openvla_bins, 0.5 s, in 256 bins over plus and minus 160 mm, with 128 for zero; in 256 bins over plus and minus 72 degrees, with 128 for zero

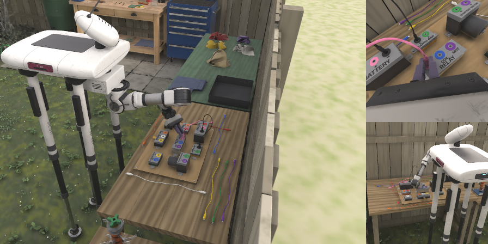R -7 76 1813, 54 83 -13, -72 38 -58, 10. Base. Camera 1984, 4 -82 -57

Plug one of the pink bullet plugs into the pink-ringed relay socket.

128 137 133 128 128 128 0 128 128 128
